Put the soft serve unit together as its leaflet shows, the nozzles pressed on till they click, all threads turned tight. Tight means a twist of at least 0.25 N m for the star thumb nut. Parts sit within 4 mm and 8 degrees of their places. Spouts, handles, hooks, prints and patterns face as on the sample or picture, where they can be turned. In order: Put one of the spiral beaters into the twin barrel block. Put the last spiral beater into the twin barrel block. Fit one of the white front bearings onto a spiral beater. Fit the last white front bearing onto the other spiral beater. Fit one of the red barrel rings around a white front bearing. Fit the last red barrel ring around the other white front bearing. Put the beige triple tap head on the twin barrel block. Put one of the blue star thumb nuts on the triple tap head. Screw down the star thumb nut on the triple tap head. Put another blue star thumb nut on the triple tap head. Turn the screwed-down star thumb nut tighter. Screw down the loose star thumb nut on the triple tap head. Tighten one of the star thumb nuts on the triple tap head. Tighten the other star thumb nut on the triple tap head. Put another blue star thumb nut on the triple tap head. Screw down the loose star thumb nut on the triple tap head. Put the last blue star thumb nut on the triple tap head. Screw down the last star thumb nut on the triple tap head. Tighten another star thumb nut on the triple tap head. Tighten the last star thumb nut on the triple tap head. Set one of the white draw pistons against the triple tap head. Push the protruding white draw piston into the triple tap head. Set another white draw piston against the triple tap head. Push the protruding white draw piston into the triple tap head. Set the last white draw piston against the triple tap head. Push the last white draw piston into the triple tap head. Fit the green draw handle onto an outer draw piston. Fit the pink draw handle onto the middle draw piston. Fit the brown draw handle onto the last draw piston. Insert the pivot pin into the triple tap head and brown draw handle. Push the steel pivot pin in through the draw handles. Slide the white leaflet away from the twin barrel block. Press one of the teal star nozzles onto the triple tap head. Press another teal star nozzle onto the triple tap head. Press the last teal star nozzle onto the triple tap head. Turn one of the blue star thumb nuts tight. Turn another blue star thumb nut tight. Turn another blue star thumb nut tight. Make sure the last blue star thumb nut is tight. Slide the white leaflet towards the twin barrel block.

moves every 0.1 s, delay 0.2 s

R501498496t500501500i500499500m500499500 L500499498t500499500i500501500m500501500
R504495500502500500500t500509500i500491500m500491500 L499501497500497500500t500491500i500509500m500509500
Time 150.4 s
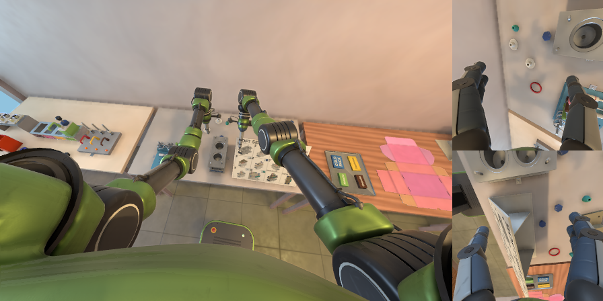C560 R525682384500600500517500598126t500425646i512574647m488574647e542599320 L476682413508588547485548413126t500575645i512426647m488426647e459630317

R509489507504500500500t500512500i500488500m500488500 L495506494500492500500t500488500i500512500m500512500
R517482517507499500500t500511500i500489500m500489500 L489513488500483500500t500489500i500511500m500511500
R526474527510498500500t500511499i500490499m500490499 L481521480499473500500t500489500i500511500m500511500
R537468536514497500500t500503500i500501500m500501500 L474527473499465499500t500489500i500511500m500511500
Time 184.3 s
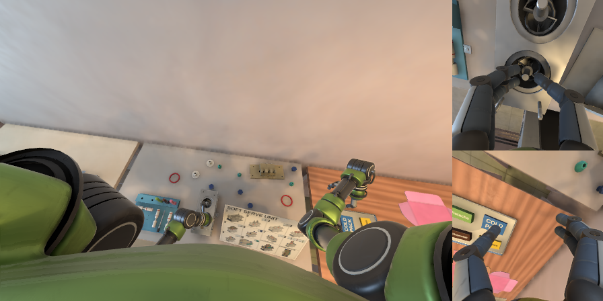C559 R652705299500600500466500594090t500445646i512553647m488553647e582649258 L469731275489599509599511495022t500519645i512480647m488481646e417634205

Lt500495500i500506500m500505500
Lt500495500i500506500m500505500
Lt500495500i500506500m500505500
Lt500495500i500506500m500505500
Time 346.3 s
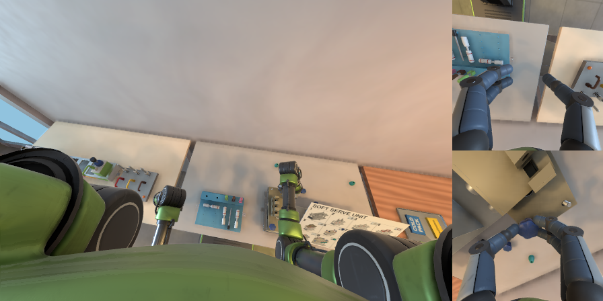C559 R588721309499600500429500570022t500479644i512517646m488520646e557655239 L435695288500600500401500517048t500533645i512468646m488468647e440636199

R501499501500505499500t500507498i500495499m500494499
R501498501500507499500t500499500i500501500m500501500
Rt500498500i500502500m500502500
Rt500497500i500503500m500503500
R501499501t500496500i500505500m500504500
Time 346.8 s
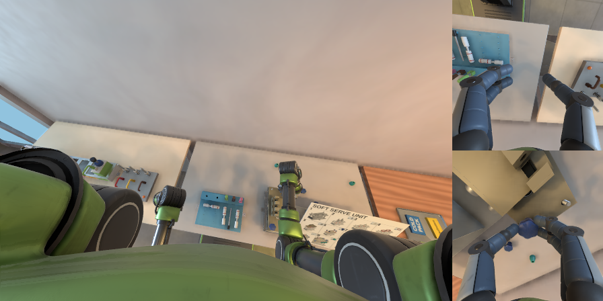C559 R588720310500600500431500573026t500477645i512518646m488522646e557655239 L435695288500600500401500517048t500533645i512468646m488468647e440636199

Rt500493500i500510500m500506500
Ri500511499
Rt500497501i500507500m500504500
Ri500502500
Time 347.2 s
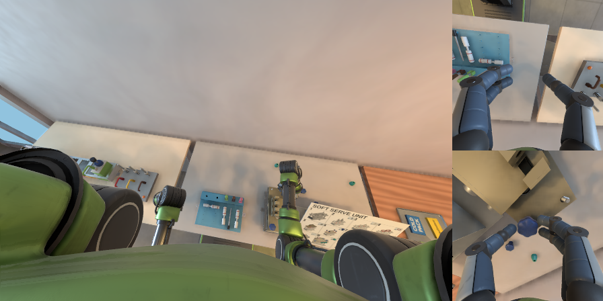C559 R588720310500600500433500574037t500471645i512525647m488526646e557655239 L435695288500600500401500517048t500533645i512468646m488468647e440636199

hold
R500499499
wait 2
R500498499
R500493499
R499487499500497500500
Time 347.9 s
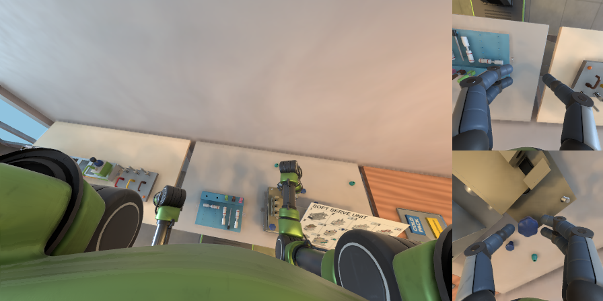C559 R588720310500600500433500574042t500470646i512529646m488529646e557655239 L435695288500600500401500517048t500533645i512468646m488468647e440636199

R498480498500490500500
R496475495500481500500
R491470489501471500500
R486468480501464500500
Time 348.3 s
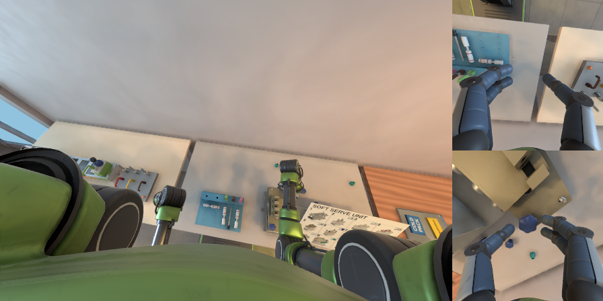C559 R588716309500600500429500570042t500470646i512529646m488529646e557655238 L435695288500600500401500517048t500533645i512468646m488468647e440636199

R480471467501459500500
R476477457500458500500
R473486447500457499500
R472492441500457499500
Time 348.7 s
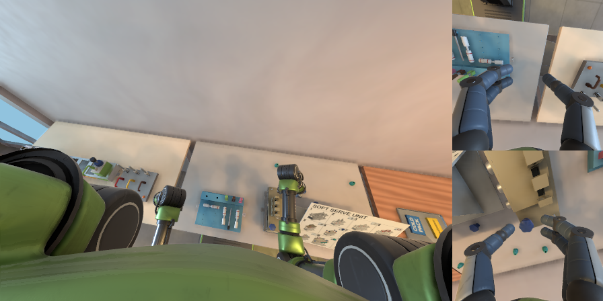C559 R583706303500600501408500538042t500470646i512529646m488529646e555654227 L435695288500600500401500517048t500533645i512468646m488468647e440636199

R472497438500457499500
R472500439500457500500
R472504442500457500500
R473507448500458500500
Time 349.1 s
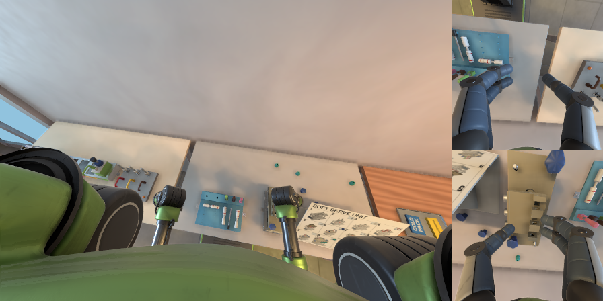C559 R574704285501600500400501491042t500470646i512529646m488529646e557648201 L435695288500600500401500517048t500533645i512468646m488468647e440636200

R475514457500459501500
R479521467500460501500
R485531478500466501500
R490537487499472501500
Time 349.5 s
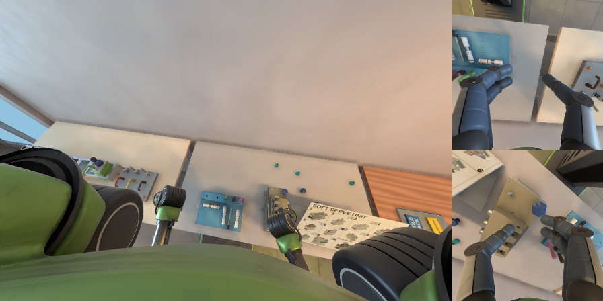C559 R565707269501600501415501447042t500470646i512529646m488529646e572635180 L435695288500600500401500517048t500533645i512468646m488468647e440636200

R494535494499483501500
R497528498
R498518500
R499509500500499500500
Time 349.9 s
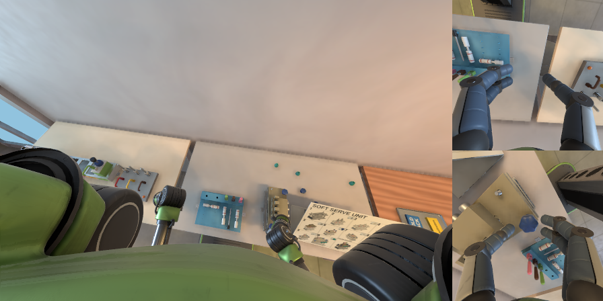C559 R562717264500600500434500425042t500470646i512529646m488529646e583630178 L435695288500600500401500517048t500533645i512468646m488468647e440636200

hold
hold
hold
hold
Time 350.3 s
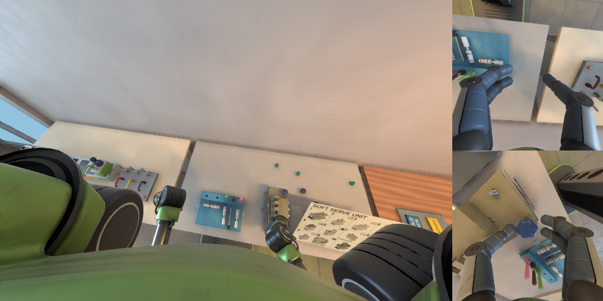C559 R562721264500600500436500424042t500470646i512529646m488529646e583631179 L435695288500600500401500517048t500533645i512468646m488468647e440636200

hold
hold
R499500501
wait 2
R500500501
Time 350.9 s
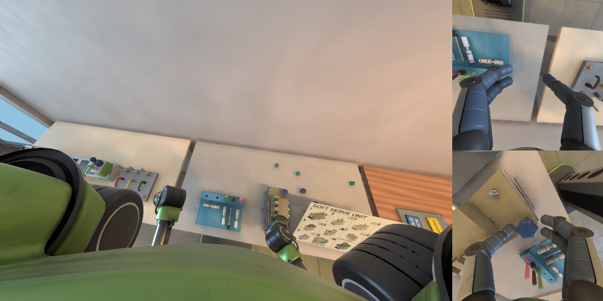C559 R561721264500600500435500424042t500470646i512529646m488529646e583631179 L435695288500600500401500517048t500533645i512468646m488468647e440636200

hold
hold
Rt500505500i500496500m500496500
Rt500513500i500488500m500488500
hold
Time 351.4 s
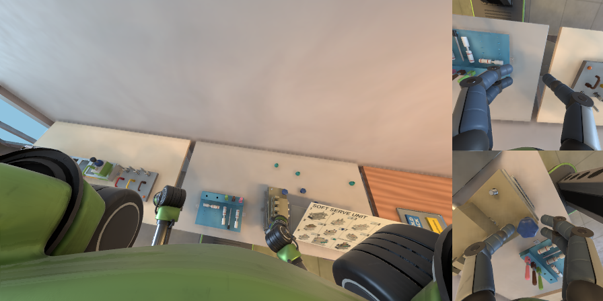C559 R561721265500600500435500424042t500470646i512529646m488529646e583631179 L435695288500600500401500517048t500533645i512468646m488468647e440636200

Rt500506500i500489500m500489500
Rt500507497i500498499m500498499
Rt500520491i500488495m500489495
Rt500532483i500479490m500480490
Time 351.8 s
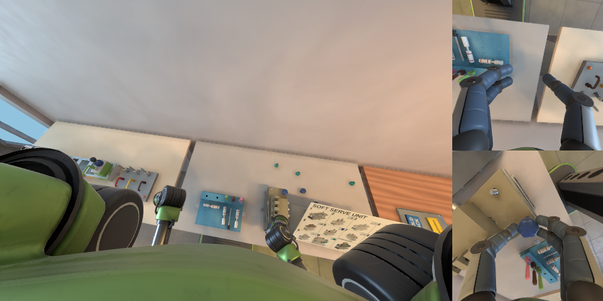C559 R561721265500600500435500424027t500477647i512521647m488520647e582631179 L435695288500600500401500517048t500533645i512468646m488468647e440636200

Rt500533482i500477490m500478490
R499499500500502500500t500534482i500475489m500476490
R499499499500511500500
R499499499500523500500
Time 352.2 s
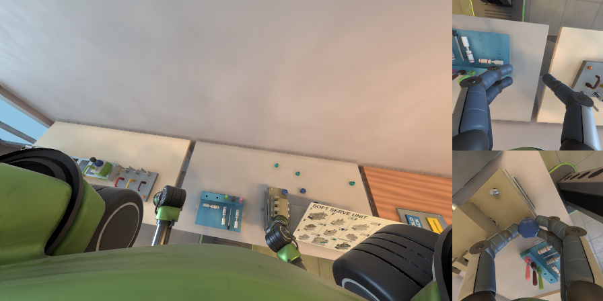C559 R561721265500600500435500424023t500479645i512520646m488519646e582631179 L435695288500600500401500517048t500533645i512468646m488468647e440636199

R499499499500532500500
R499499500500536500500
R499499500500538500500
R499499500500539500500
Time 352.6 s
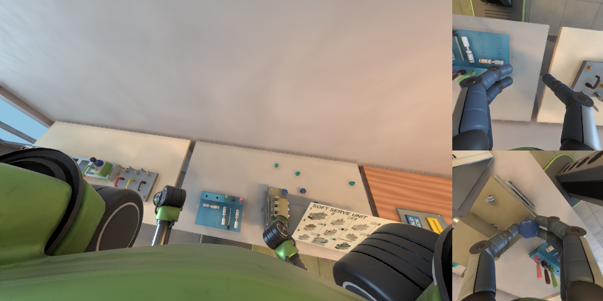C559 R561721265500600500419500441023t500479645i512520646m488519646e584633182 L435695288500600500401500517048t500533645i512468646m488468647e439636199

R499498500500539500500
R498498500500539500500
R498499500500539500500
R498499500500538500500
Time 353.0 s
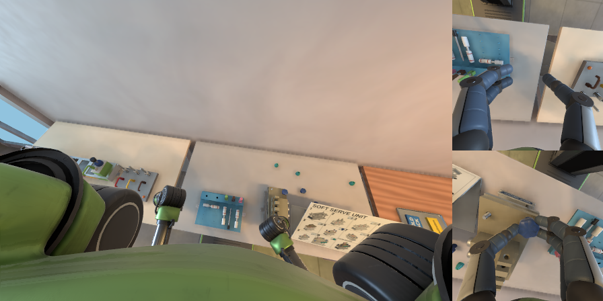C559 R562721265499600500403500478023t500479645i512520646m488519646e581637187 L435695288500600500401500517048t500533645i512468646m488468647e440636200

R498498500500532500500
R498498500499525499500
R498498500499519500500
R498499501500516500500
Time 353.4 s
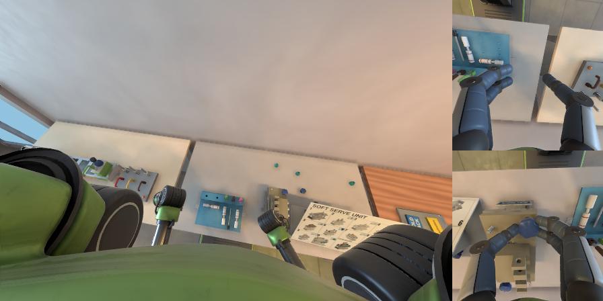C559 R561721264500600501401499514023t500479645i512520646m488519646e575640190 L435695288500600500401500517048t500533645i512468646m488468647e439636200

R498498501500515500500
R498498501500515500500
R498498501500515500500
R498498501500515500500
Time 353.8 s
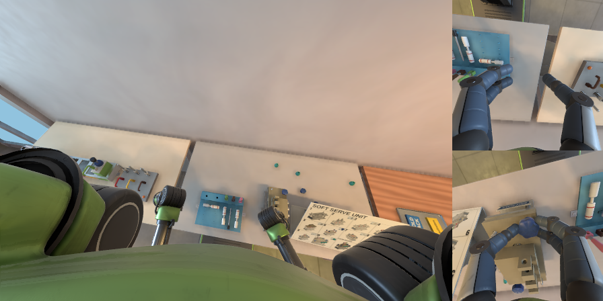C559 R562721264500600500405500530023t500479645i512519646m488519646e572642191 L435695288500600500401500517048t500533645i512468646m488468647e439636200

R498499501500515500500
R498498501500515500500
R498498501500515500500
R498498501500514500500
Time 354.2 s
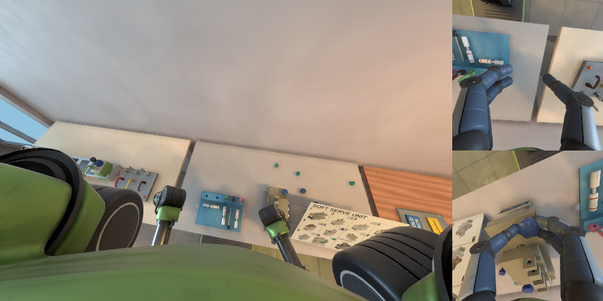C559 R562721264500600500410500543023t500479645i512519646m488519646e570643192 L435695288500600500401500517048t500533645i512468646m488468647e440636200

R498498501500511500500
hold
R498499501500505500500
hold
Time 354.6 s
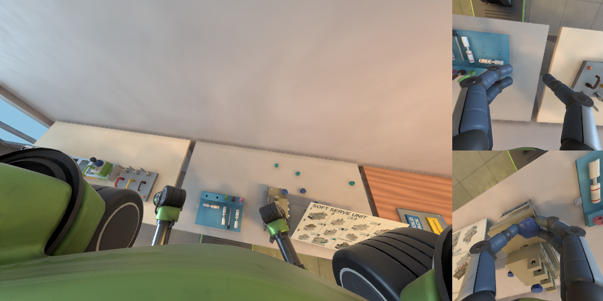C559 R561721264500600500415500553023t500479645i512519646m488519646e568644193 L435695288500600500401500517048t500533645i512468646m488468647e440636200

hold
hold
R499500500500500500500
hold
hold
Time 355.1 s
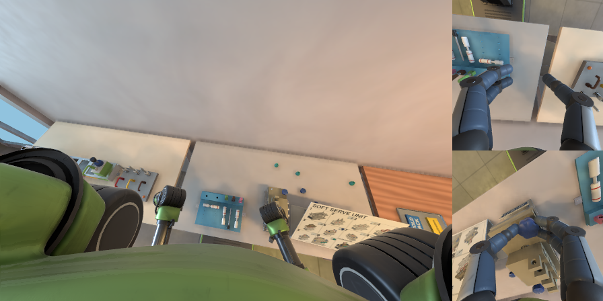C559 R561721264500600500416500554022t500479645i512519646m488519646e568644193 L435695288500600500401500517048t500533645i512468646m488468647e440636200

Rt500532484m500475489
R499499501t500520492i500485495m500484495
R499498501500504500500t500504499i500497499m500497499
R498498502t500499500i500501500m500501500
R499498502500504500500t500498500i500503500m500502500
Rt500497500i500504500m500503500
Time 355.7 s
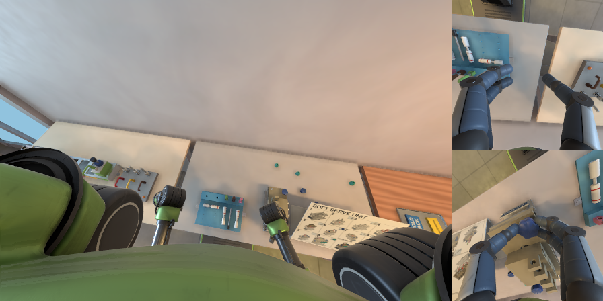C559 R562721264500600500415500553024t500479645i512519646m488520646e568644193 L435695288500600500401500517048t500533645i512468646m488468647e440636200

Rt500495499i500507500m500507500
Rt500494499i500507500m500507500
Rt500495500
Rt500498501
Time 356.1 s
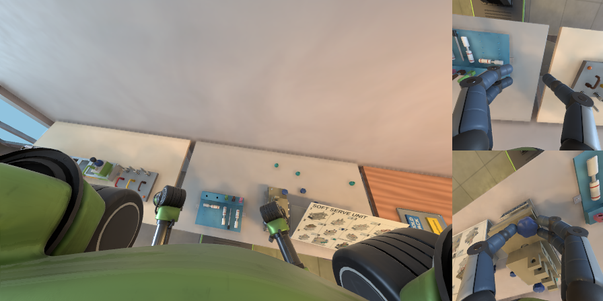C559 R562721265500600500417500556032t500474645i512523646m488523646e567644194 L435695288500600500401500517048t500533645i512468646m488468647e440636200

Ri500502501
Rm500501501
R500499500
Rm500501500
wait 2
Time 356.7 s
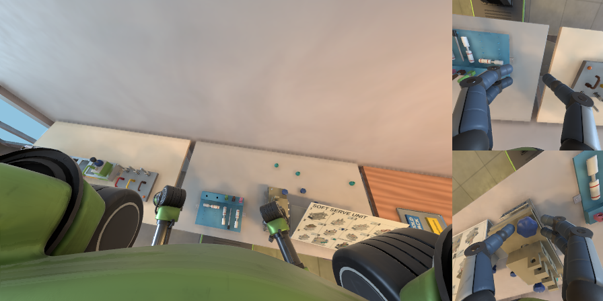C559 R562720265500600500417500556042t500470646i512529647m488529647e567644194 L435695288500600500401500517048t500533645i512468646m488468647e440636200

R500492500
R500484502500499500500t500497500i500503500m500503500
R504474510500494501500
R509468522500489502500t500497500
R518465540500486502500
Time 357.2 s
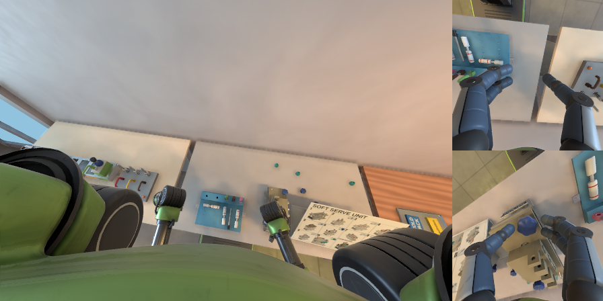C559 R562718265500600500417500556043t500470646i512530647m488529646e568644193 L435695288500600500401500517048t500533645i512468646m488468647e440636200

R528465556499486501500
R538471566499489499500
R547479570498492498500
R554492569499496498500
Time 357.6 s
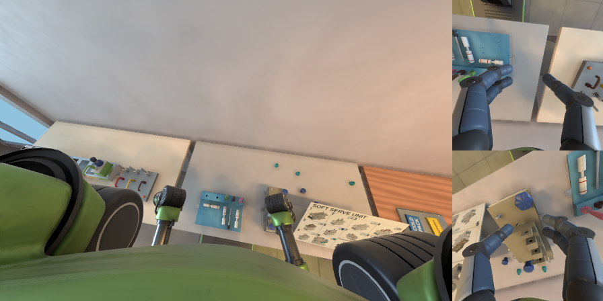C559 R566708275497600500411498545048t500467646i512532647m488532646e561647198 L435695288500600500401500517048t500533645i512468646m488468647e440636200

R560504566499500498500
R564516560500503498500
R567525554500505498500
R569533545501508499500
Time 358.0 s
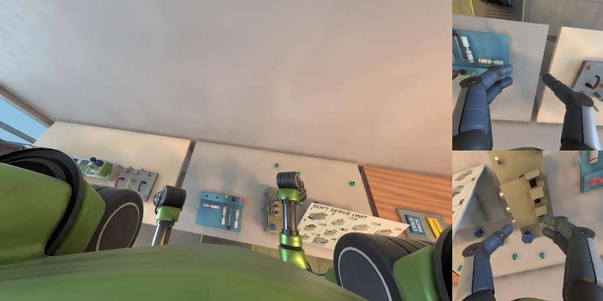C559 R582704296498600498408499539048t500467646i512532647m488532646e554653219 L435695288500600500401500517048t500533645i512468646m488468647e440636199

R570539538501510499500
R571546530501512499500
R569550523502513499500
R562555515502514499500
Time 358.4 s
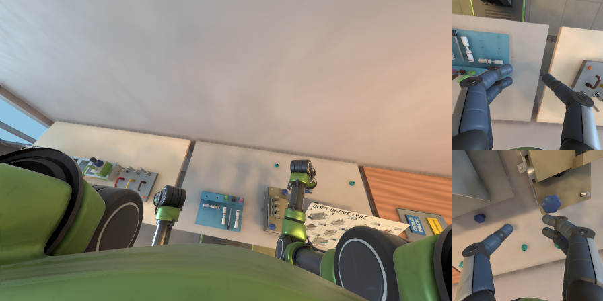C559 R604713312499600498411500546048t500467646i512532647m488532646e558655241 L435695288500600500401500517048t500533645i512468646m488468647e440636199

R552557508502514499500
R535550503502512499500
R518538500501509499500
R506524499501505499500
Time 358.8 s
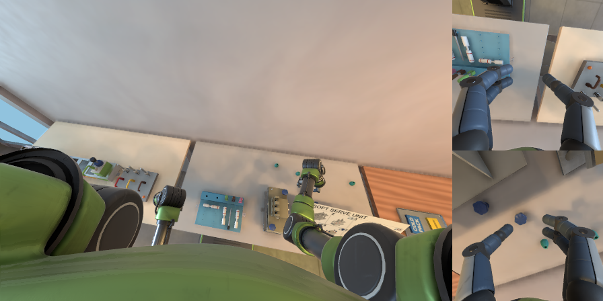C559 R625730318499600499419500558048t500467646i512532647m488532646e569652257 L435695288500600500401500517048t500533645i512468646m488468647e440636199

R501513499
hold
hold
hold
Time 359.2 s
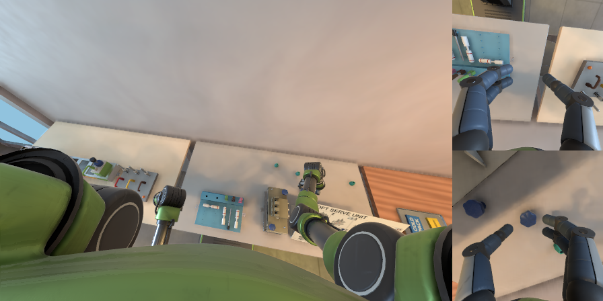C559 R630740319500600500423500564048t500467646i512532647m488532646e574649263 L435695288500600500401500517048t500533645i512468646m488468647e440636199

hold
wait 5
R499499498
hold
hold
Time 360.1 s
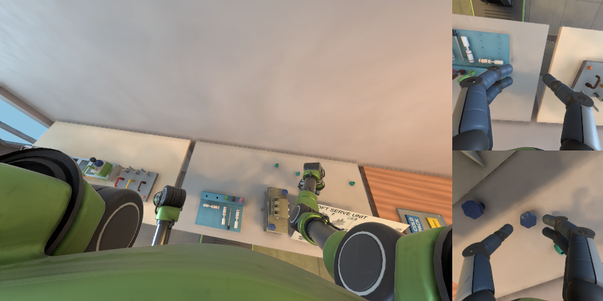C559 R630740319500600500423500564048t500467646i512532647m488532646e574649263 L435695288500600500401500517048t500533645i512468646m488468647e440636199

hold
R500504499
R500508499
R500514500
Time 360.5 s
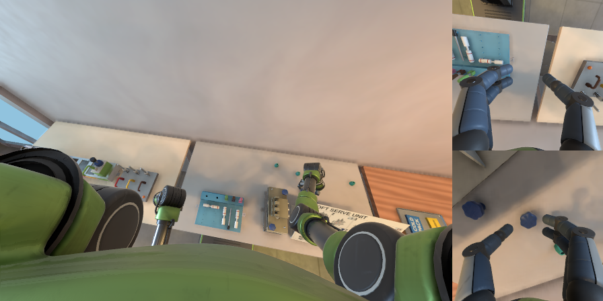C559 R630740318500600500423500564048t500467646i512532647m488532646e574649263 L435695288500600500401500517048t500533645i512468646m488468647e440636199

R500517500
R500517500
R500515499
R499510499
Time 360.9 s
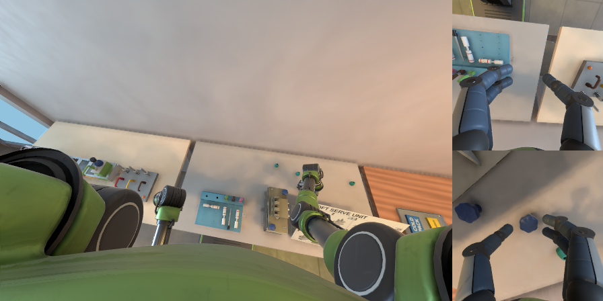C559 R630745319500600500423500564048t500467646i512532647m488532646e575648265 L435695288500600500401500517048t500533645i512468646m488468647e440636199

hold
hold
Rt500504500i500495500m500496500
Rt500512500i500487500m500488500
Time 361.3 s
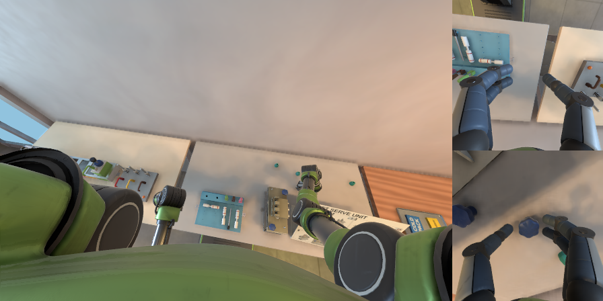C559 R630748318500600500423500564048t500467646i512532647m488532646e577647268 L435695288500600500401500517048t500533645i512468646m488468647e440636199

Rt500512500
Rt500512500i500488500m500488500
Rt500503499i500497499m500498500
Rt500506498i500495498m500497499
Rt500511495i500492496m500493497
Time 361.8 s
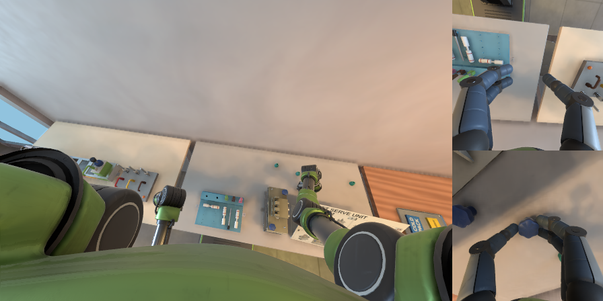C559 R630748319500600500423500564027t500477646i512522647m488522647e577647268 L435695288500600500401500517048t500533645i512468646m488468647e440636199

Rt500513495i500490496m500492497
Rt500513496i500489497m500490497
hold
hold
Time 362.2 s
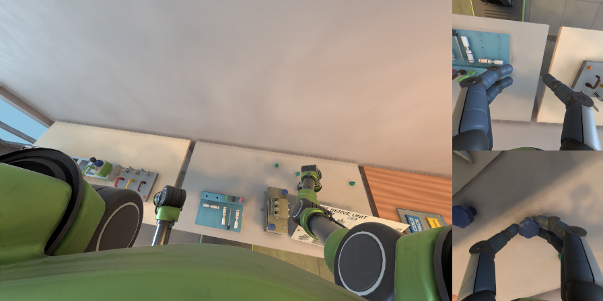C559 R630748318500600500423500564025t500479645i512521646m488521646e577647268 L435695288500600500401500517048t500533645i512468646m488468647e440636199

R499492499
R497485500500498500500
R487475501500494500500
R474467502500489500500
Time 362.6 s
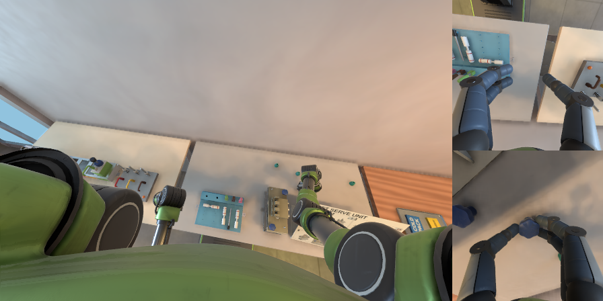C559 R630748318500600500423500564025t500479645i512521647m488521646e577647268 L435695288500600500401500517048t500533645i512468646m488468647e440636199

R457461505500484500500
R444456509500482500500
R436454513500481500500
R433453514500480500500
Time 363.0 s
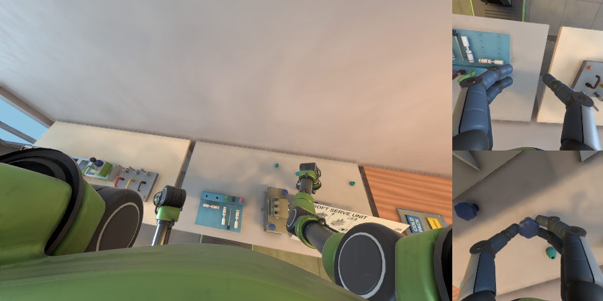C559 R623739319500600500418500557025t500479645i512521647m488521646e569651259 L435695288500600500401500517048t500533645i512468646m488468647e439636199

R431455510500480500500
R430457504500479500500
R428465492500478501500
R428473482500478501500
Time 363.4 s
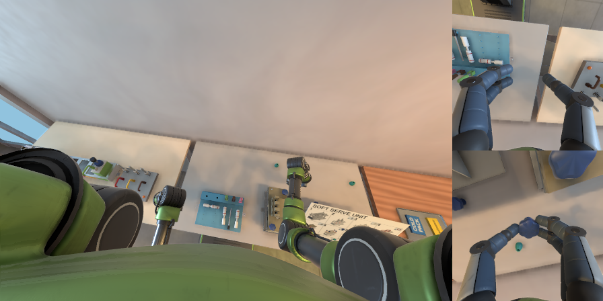C559 R603724324501600500407501538025t500479645i512521647m488521646e561654250 L435695288500600500401500517048t500533645i512468646m488468647e440636199

R435484474500479501500
R446492473500481501500
R464500479500486501500
R480504487500490501500
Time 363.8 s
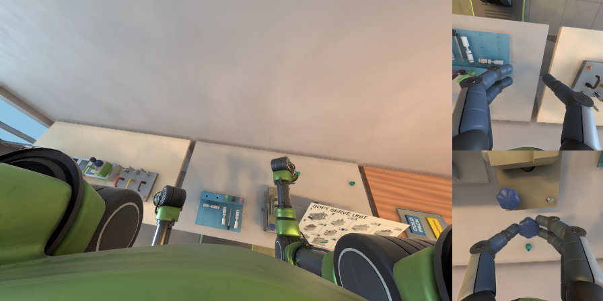C559 R581715321501600500401501515025t500479645i512521647m488521646e557655237 L435695288500600500401500517048t500533645i512468646m488468647e440636199

R491504494
R496503498
hold
hold
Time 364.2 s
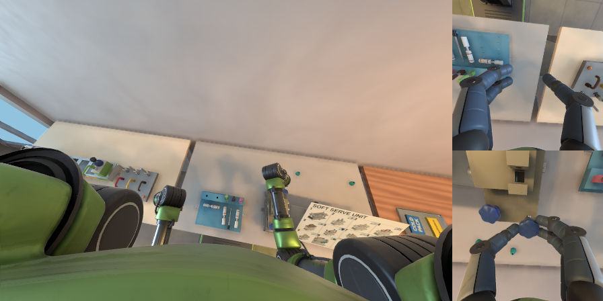C559 R571715316500600500400500502025t500479645i512521647m488521646e557655230 L435695288500600500401500517048t500533645i512468646m488468647e440636200

hold
hold
hold
hold
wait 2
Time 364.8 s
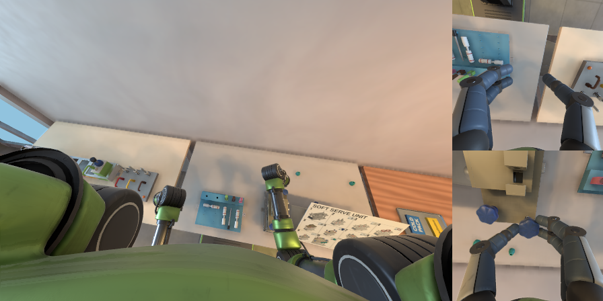C559 R571715315500600500400500501025t500479645i512521647m488521646e557655230 L435695288500600500401500517048t500533645i512468646m488468647e440636199

hold
R501500500
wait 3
R501502500
R502505500
R502508500
R502510500
R501510500
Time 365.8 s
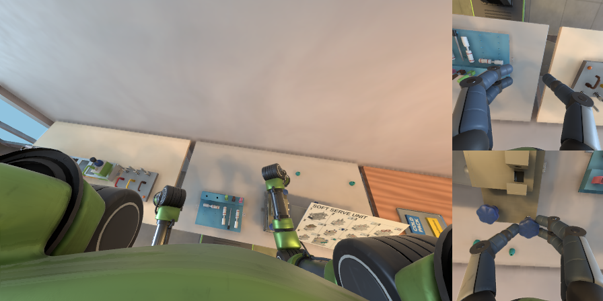C559 R571716316500600500400500501025t500479645i512521647m488521646e557655230 L435695288500600500401500517048t500533645i512468646m488468647e440636199

R501509499
R501506499
hold
hold
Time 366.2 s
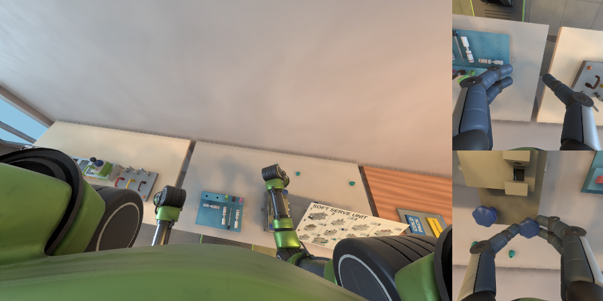C559 R572719316500600500400500501025t500479645i512521647m488521646e557655230 L435695288500600500401500517048t500533645i512468646m488468647e440636199

R501501500
hold
hold
R501500500500500500500
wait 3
Rt500506498i500493498m500493498
R501501500t500501500i500499500m500499500
